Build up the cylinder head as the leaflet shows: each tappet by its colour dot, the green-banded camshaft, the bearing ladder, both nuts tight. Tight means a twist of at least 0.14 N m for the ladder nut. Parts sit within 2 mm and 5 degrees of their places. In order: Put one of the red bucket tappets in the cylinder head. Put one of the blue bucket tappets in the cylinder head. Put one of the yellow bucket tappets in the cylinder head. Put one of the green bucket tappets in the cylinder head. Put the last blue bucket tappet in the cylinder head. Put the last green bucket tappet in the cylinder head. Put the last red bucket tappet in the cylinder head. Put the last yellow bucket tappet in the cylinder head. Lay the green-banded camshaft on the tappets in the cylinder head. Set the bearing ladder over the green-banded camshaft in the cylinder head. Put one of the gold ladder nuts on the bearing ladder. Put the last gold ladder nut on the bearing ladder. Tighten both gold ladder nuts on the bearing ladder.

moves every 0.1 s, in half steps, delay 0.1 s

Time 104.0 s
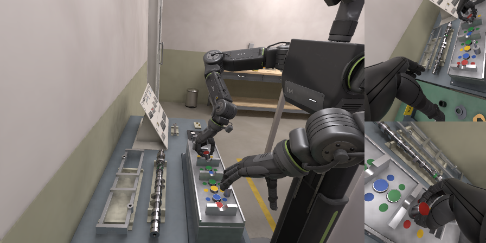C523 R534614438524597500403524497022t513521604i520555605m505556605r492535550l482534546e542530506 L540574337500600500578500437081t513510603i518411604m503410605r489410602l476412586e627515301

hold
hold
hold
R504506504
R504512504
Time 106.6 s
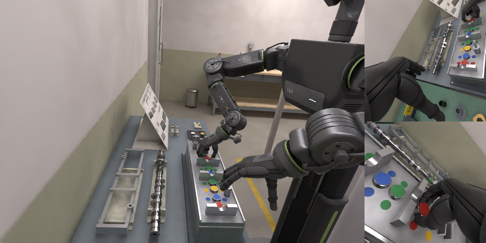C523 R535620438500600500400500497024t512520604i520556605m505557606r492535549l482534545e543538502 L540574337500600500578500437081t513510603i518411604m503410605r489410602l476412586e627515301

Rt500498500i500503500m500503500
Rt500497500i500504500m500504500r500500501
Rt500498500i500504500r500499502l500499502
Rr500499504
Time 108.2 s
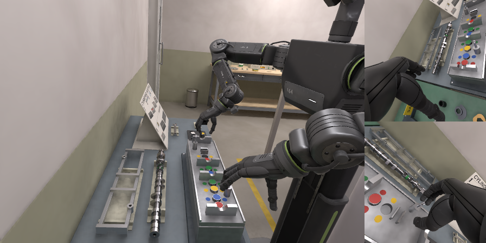C523 R534599463500600500400500497033t512517604i520562605m505562605r492534556l482533550e551518527 L540574337500600500578500437081t513510603i518411604m503410605r489410602l476412586e627515301

R506514657500508500500e675526630
R510530656501516501500e660516595
R514546652501526501500e629506561
R520562644501532501500
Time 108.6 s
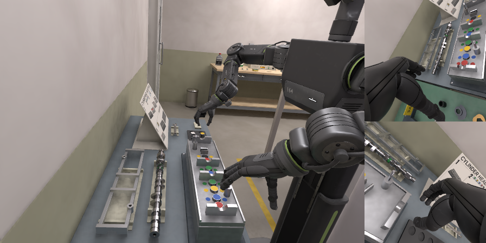C523 R535602489501600499400501502033t512517604i520562605m505562605r492534556l482533550e580522550 L540574337500600500578500437081t513510603i518411604m503410605r489410602l476412586e627514301

R522572637501536501500
R523578636503538500500
R526580633501538499500
R526580633500538500500
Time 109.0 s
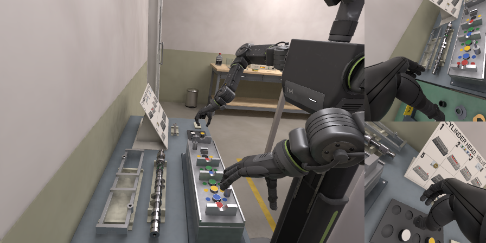C523 R539614513500600500403500523033t512517604i520562605m505562605r492534556l482533550e594521556 L540574337500600500578500437081t513510603i518411604m503410605r489410602l476412586e626515301

R527580630500538500500
R525576626501536501500
R521564603503530500500
R516546577503522500500
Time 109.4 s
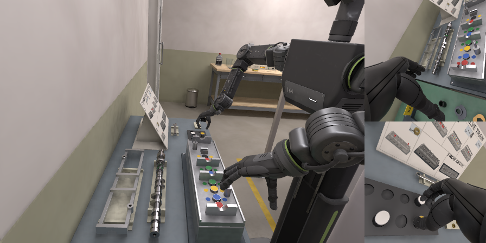C523 R543628535500600499410500543033t512517604i520562605m505562605r492534556l482533550e596522556 L540574337500600500578500437081t513510603i518411604m503410605r489410602l476412586e626515301

R511526544500514500500
R506512522
R503502506
hold
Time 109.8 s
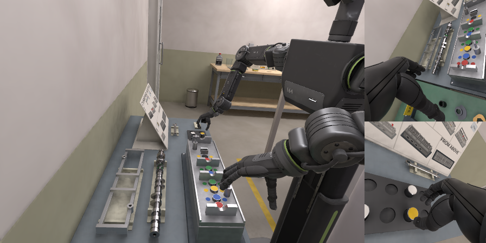C523 R545632543500600499414500550033t512517604i520562605m505562605r492534556l482533550e594524556 L540574337500600500578500437081t513510603i518411604m503410605r489410602l476412586e626515301

hold
hold
hold
R502500496
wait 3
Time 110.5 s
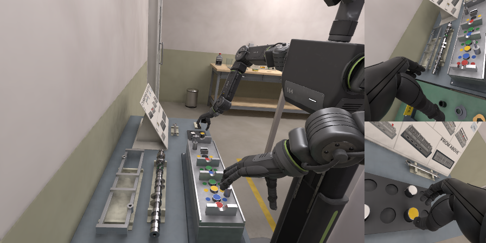C523 R545633542500600499414500550033t512517604i520562605m505562605r492534556l482533550e594524556 L540574337500600500578500437081t513510603i518411604m503410605r489410602l476412586e626515301

hold
R500522500
R500544500503500500500e467534484
R500556500e465538483
R503550500e474542483
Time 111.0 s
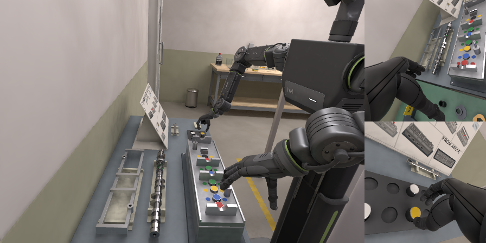C523 R545636542500600500414500550033t512517604i520562605m505562605r492534556l482533550e591526554 L540574337500600500578500437081t513510603i518411604m503410605r489410602l476412586e626515301

R503532500e485526489
Re496514496
hold
hold
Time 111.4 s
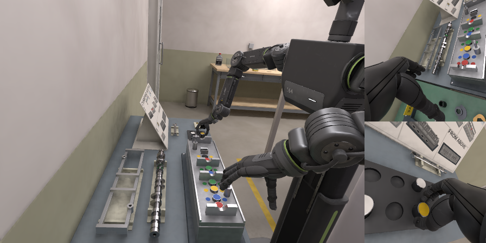C523 R545642543500600501414500550033t512517604i520562605m505562605r492534556l482533550e588531553 L540574337500600500578500437081t513510603i518411604m503410605r489410602l476412586e627515301

hold
hold
Rt500505500i499495500m500496500
hold
Ri500495500m500496500
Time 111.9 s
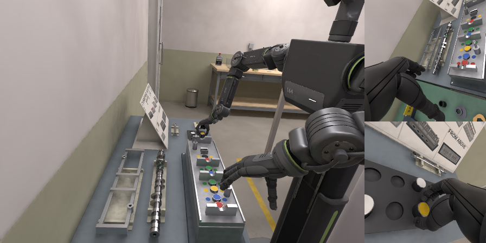C523 R545642542500600501414500550031t512517604i520561605m505561605r492534556l482533550e588531553 L540574337500600500578500437081t513510603i518411604m503410605r489410602l476412586e626515301

Rt500504500i500495500m500495500
Rt500499500i500495500
Rt500501500i500499500m500499500
Rt501506499i500498499m500499499r500500499l500500499
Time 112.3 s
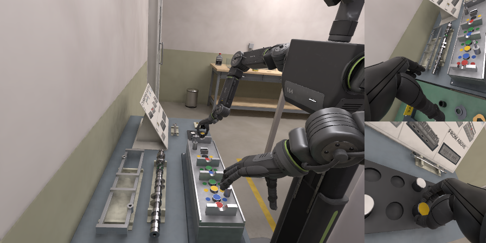C523 R545642542500600501414500550023t512520605i520556606m505557605r492534556l482533550e588531553 L540574337500600500578500437081t513510603i518411604m503410605r489410602l476412586e627515301

Rt501508498r500500497l501500498
R501490499t501509498i499497499m500498499
R501472499m500497499l501500498
R499444496t500506499i499496499r500500498l500500498
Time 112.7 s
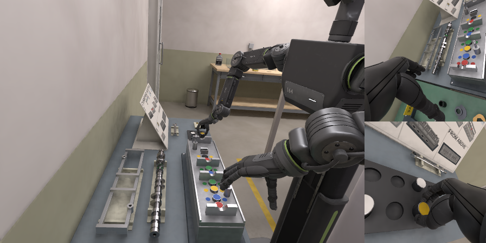C523 R545642542500600501414500550022t513522604i520556605m505558605r492534553l482533548e588531553 L540574337500600500578500437081t513510603i518411604m503410605r489410602l476412586e626515301

R499414490500496500500r500500498
R492398464500486500500r500500498
R483396428499474501500
R475404398499462501500t501506499r500501498l500501499
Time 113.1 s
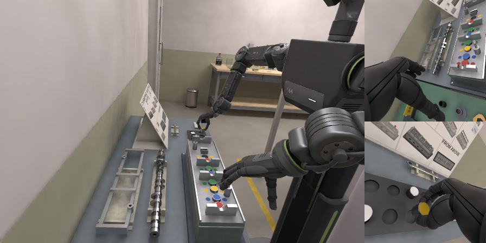C523 R544630540500600501412500548022t512522604i520556605m505557605r492534551l482533546e595523556 L540574337500600500578500437081t513510603i518411604m503410605r489410602l476412586e626515301

R470408381497456500500
R469410377499454499500
R468410375497454500500
R472416374497454500500
